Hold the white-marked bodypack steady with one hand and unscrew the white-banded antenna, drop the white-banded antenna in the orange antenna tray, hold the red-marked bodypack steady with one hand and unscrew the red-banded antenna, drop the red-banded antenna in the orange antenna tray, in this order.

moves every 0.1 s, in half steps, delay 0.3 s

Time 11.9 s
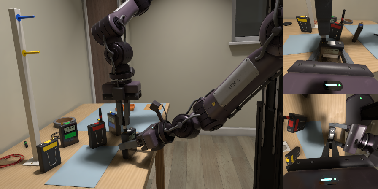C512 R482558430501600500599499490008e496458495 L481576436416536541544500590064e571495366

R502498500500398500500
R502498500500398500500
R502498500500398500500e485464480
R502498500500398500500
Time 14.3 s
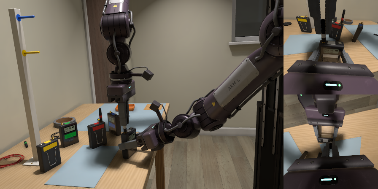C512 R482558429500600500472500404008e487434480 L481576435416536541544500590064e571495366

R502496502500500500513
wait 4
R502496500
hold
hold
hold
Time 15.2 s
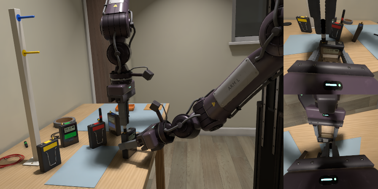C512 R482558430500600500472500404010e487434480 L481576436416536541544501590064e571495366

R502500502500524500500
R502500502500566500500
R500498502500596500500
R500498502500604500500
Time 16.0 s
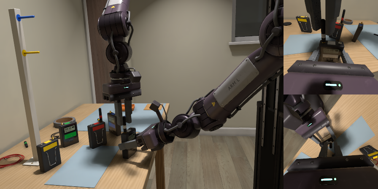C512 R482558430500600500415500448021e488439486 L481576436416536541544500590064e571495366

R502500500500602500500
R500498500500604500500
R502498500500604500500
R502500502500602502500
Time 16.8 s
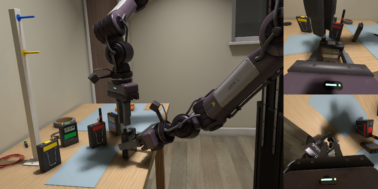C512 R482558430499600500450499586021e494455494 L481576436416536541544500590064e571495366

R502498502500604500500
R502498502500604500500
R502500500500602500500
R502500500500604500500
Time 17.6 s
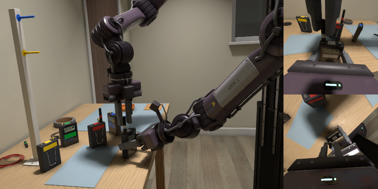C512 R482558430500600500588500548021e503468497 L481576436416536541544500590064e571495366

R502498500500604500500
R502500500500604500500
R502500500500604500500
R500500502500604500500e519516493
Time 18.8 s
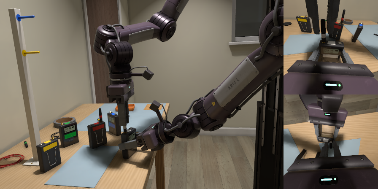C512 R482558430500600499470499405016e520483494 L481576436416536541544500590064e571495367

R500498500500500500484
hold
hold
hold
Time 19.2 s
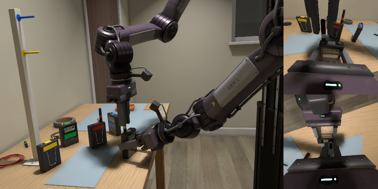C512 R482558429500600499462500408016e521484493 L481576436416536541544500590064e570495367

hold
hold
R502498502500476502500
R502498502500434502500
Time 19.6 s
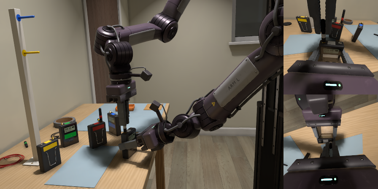C512 R482558429500600500462500408008e521484493 L481576436416536541544500590064e570495367

R502498500500404500500
R502498500500396500500
R502498500500396500500
R502498500500398500500
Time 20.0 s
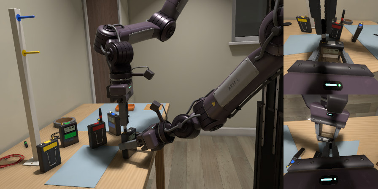C512 R482558430500600500494500400008e520482494 L481576436416535541544501590064e571495367

R502498500498398500500e469474508
R502498502498396500500
R502498500500396500500
R502498500500396500500
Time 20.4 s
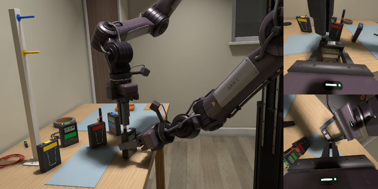C512 R482558430501600500568500426008e513478496 L481576436416536541544500590064e571495367

R502498500500396500500
R502496502498396500500
R502496502498396500500
R502496500500398500500
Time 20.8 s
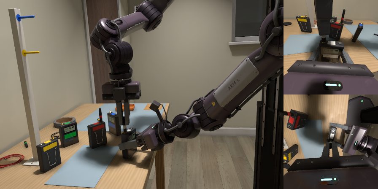C512 R482558430501600501600499497008e507472497 L481576436416536541544500590064e571495366

R502496500500396500500
R502496500500396500500
R502496500500396500500
R502496500500396500500
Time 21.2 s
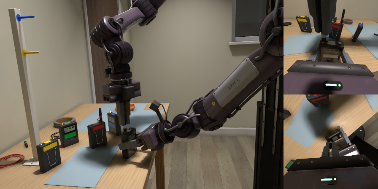C512 R482558430500600501572499570008e503467497 L481576436416536541544501590064e571495366

R502496500500396500500e477466491
R502496500500396500500
R502496500500398500500
R502496500500398500500
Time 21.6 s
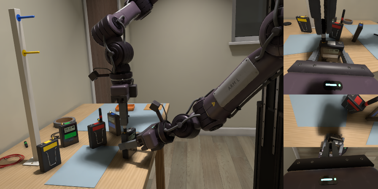C512 R482558430500600501500499600008e498461496 L481576436416536541544500590064e571495366

R502496500500396500500
R502496500500396500500
R502496500500396500500
R502496500500396500500
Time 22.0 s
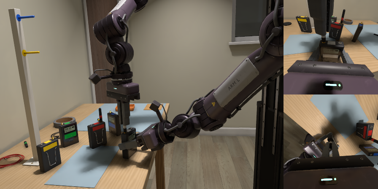C512 R482558430499600500428499570008e494454494 L481576436416536541544500590064e571495366

R502494500500396500500
R502494500500398500500
R502494500500396500500
R502494500500396500500
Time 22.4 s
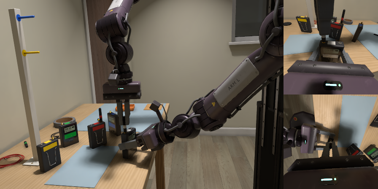C512 R482558430499600500400499497008e491447491 L481576436416536541544500590064e571495366

R502494500500398500500
R502494500500396500500
R502494500500420500500 L502502500
R502494500500462500500
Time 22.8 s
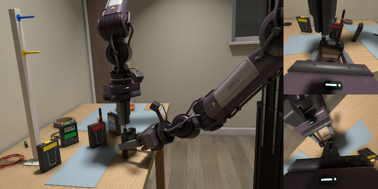C512 R482558430500600499433499426008e488440486 L481576436416535541544501590064e571495366

hold
hold
R502496502500502500515
R502496500500502500513
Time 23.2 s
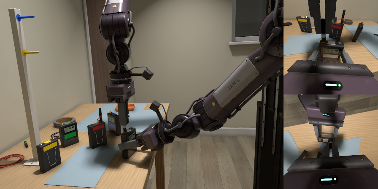C512 R482558429500600499473499404008e487435482 L481576435416535540544501590064e571495366

R502494500500500500500
hold
hold
hold
R502500502500508500500
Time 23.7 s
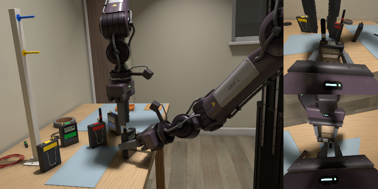C512 R482557429500600499473499404023e487434481 L481576435416536541544500590064e571495366

R502500502500544500500
R502500502500582500500
R502500502500600500500
R502500502500604500500
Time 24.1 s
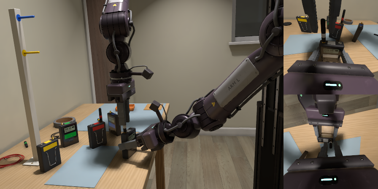C512 R482557429500600499466499406021e487434482 L481576435416536541544500590064e571495366

R502500500500602500500
R502500500500602500500
R500500502500602500500
R502498500500602500500
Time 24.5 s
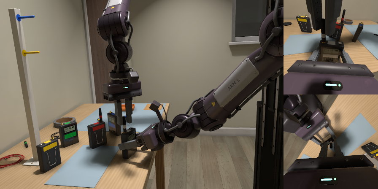C512 R482558430500600499411500455021e489441488 L481576435416536541544500590064e571495366

R502498500500602500500
R502500500500602500500
R500500502500604500500
R502500500502604500500
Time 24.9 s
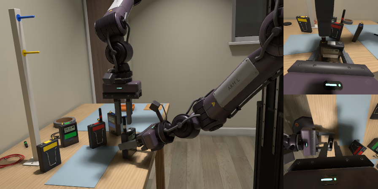C512 R482558429500600500405500532021e491449492 L481576435416536541544500590064e571495366

R502500500502602500500
R502498500500602502500
R502498502500602502500
R502500502500602500500e514522502
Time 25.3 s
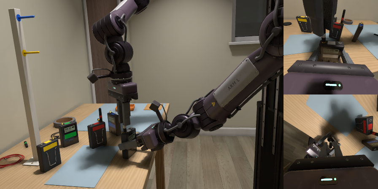C512 R482558430500600501456500590021e495456495 L481576435416536541544500590064e571495366

R502500500500602500500
R502500498500602500500
R502500500500602500500
R502500502500604500500
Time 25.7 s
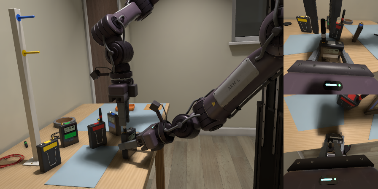C512 R482558430500600501533499594021e499462496 L481576435416536541544500590064e571495366

R502498502500602500500
R502498500500602500500
R502500500500604500500
R502500500500602500500
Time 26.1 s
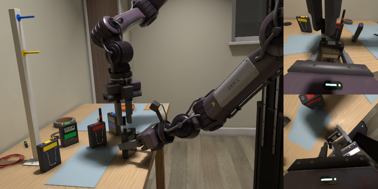C512 R482558430501600500591499542021e503468497 L481576435416536541544500590064e571495366

R502500500500602500500
R502500500500602500500
R502500500500602500500
R500498500500604500495
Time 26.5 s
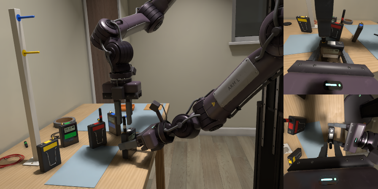C512 R482558430501600500594499465021e509473497 L481576435416536541544500590064e571495366

R500498500500604500500
R502500500500602500500e521516489
R502500500500602500500
R502500500500596500500
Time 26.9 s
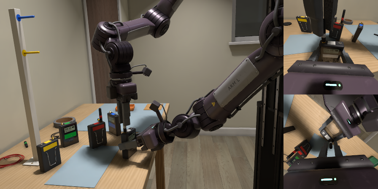C512 R482558430500600499541499409021e514479496 L481576435416536541544500590064e571495366

R504500499500558500500
R502498500500518500500
hold
R500498502500500500484
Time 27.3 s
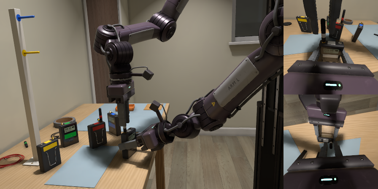C512 R482558429500600499470499405021e520483494 L481576435416536541544500590064e570495367

hold
hold
hold
R502498502500492500500
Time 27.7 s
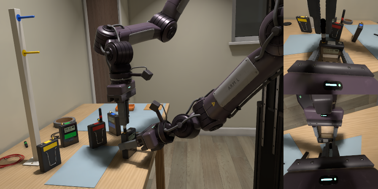C512 R482558429500600499467499406008e521483494 L481576436416536541544500590064e570495367

R502498500500456500500
R502498500500418502500
R502498500500400500500
R502498500500396500500
R502498500500398500500
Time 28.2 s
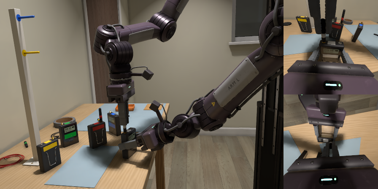C512 R482558429500600499481500402008e519482494 L481576436416536541544500590064e570495367

R502498500500398500500
R502498500500396500500
R502498500498396500500e471472506
R502498500498398500500
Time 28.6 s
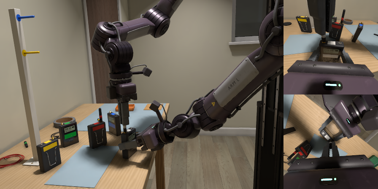C512 R482558430501600500556500417008e513478496 L481576436416536541544500590064e571495367

R502498500500398500500
R504498499500398500500
R504498499500398500500
R502496500500398500500
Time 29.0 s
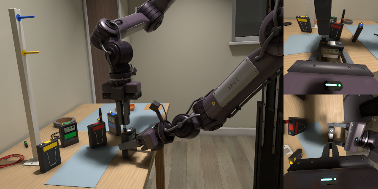C512 R482558430501600500598499482008e508472497 L481576436416536541544500590064e571495367

R502496500500396500500
R502496500500396500500
R504496499500398500500
R502496500500398500500
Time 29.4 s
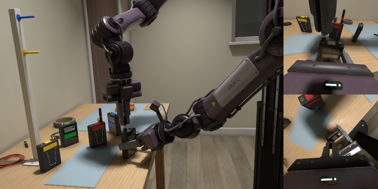C512 R482558430500600501582499557008e503467497 L481576436416536541544500590064e571495367

R502496500500396498500
R502496500500398498500
R502496502500398500500
R504496501500396500500
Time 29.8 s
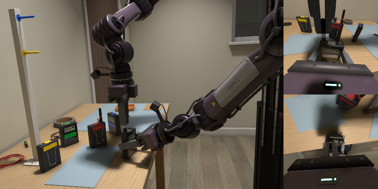C512 R482558430499600501517499599008e499462496 L481576436416535541544501590064e571495367

R502496502500398500500e480464487
R502496500500398500500
R502496500500396500500
R502496500500396500500
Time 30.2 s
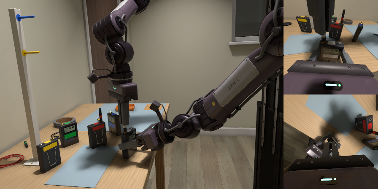C512 R482558430499600500442499581008e495455494 L481576436416536541544501590064e571495367

R502496500500398500500
R502496500500398500500
R502494500500398500500
R502494500500398500500
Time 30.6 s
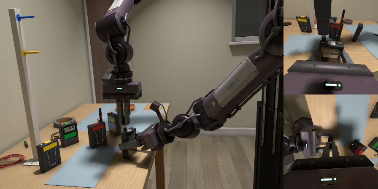C512 R482558430499600500401500515008e491448491 L481576436416536541544500590064e571495367

R502494500500398500500
R502494500500398500500
R502494500500404500500
R502492500500440500500
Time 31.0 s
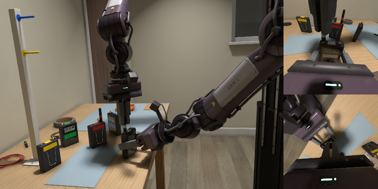C512 R482558430500600499420499440008e488441487 L481576436416536541544501590064e571495367

R502492502
hold
hold
hold
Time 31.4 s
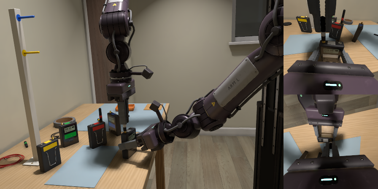C512 R482557429500600499472499404008e487434481 L481576435416535541544500590064e571495367

hold
R502486500
R502472500
R502460502
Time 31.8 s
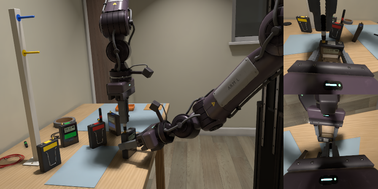C512 R482557430500600499473499404008e487433482 L481576435416536541544500590064e571495367

R501452504500502500500
R498458516502512502500
R495470535503526504500
R489482564505544505500 L504496501
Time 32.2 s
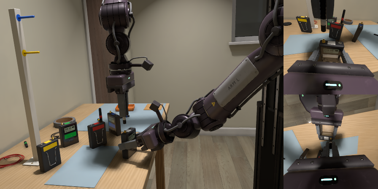C512 R482550430500600499473499404008e486430483 L481576435416535541544500590064e570495367

R480492588505558507500 L508492503
R477498598505564509500 L515490508
R479502598504564512500 L524492511
R479506596504564512500e523520582 L528496512
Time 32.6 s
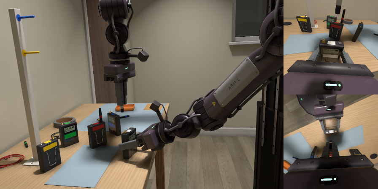C512 R480544440497600502449501414008e486425492 L482576435416536541544500590064e571495366

R476506594502564512500e529526577 L526498511
R477508596502564514500 L519500507
R477510596502564516500 L515504504
R478512594500564516500 L508506503
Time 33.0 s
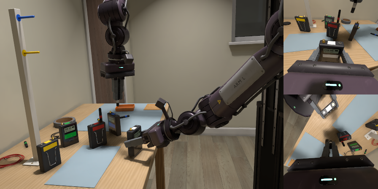C512 R474545462491599508414496450008e490427509 L486575438416536541544500590064e573495366

R480512593498562516500 L504504501
R480512593496562519500e547522560
R481514595496564519500e548524556 L502502498500500500531
R483516597496562519500
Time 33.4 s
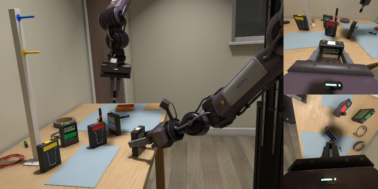C512 R469548483485598514401486497008e497429524 L489576439416536541544500590064e575495367

R482514593495562521500
R482514593495562523500
R486518593493560523500
R490518592491560523500
